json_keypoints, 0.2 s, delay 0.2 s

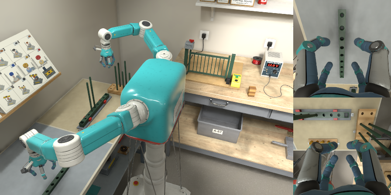R 435 -269 315, 1 1 -100, -71 -70 -1, 30, tips 0 -22 123, 22 0 123, 0 22 123, -22 0 123. L 395 506 149, -1 0 -100, 69 72 -1, 68, tips 0 41 123, 41 0 123, 0 -41 123, -41 0 123. Base. Camera -338 1038 1132, 29 -75 -59, -94 -35 -1
{"right": {"points": [433.5, -269.5, 434.7, 453.1, -251.3, 315.1, 417.3, -286.6, 314.4], "thumb": [0.0, -21.8, 123.4], "index": [22.0, 0.0, 123.4], "middle": [0.0, 21.8, 123.3], "ring": [-22.3, 0.0, 123.1]}, "left": {"points": [395.7, 506.2, 268.8, 425.3, 537.6, 148.5, 364.4, 474.2, 149.1], "thumb": [0.0, 40.6, 123.5], "index": [40.5, 0.0, 122.8], "middle": [0.0, -40.7, 122.8], "ring": [-40.5, 0.0, 122.8]}, "base": [0.0, 0.0, 0.000]}

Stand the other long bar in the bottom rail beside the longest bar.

{"right": {"points": [404.0, -369.3, 424.8, 422.8, -351.6, 304.9, 386.9, -387.0, 304.7], "thumb": [0.0, -22.7, 122.6], "index": [22.2, 0.0, 123.4], "middle": [0.0, 22.0, 123.2], "ring": [-22.5, 0.0, 123.4]}, "left": {"points": [395.6, 506.3, 268.7, 425.4, 537.8, 148.5, 364.3, 474.2, 149.0], "thumb": [0.0, 40.7, 122.9], "index": [40.9, 0.0, 122.9], "middle": [0.0, -41.0, 122.9], "ring": [-40.9, 0.0, 122.9]}, "base": [0.1, 0.0, 0.000]}
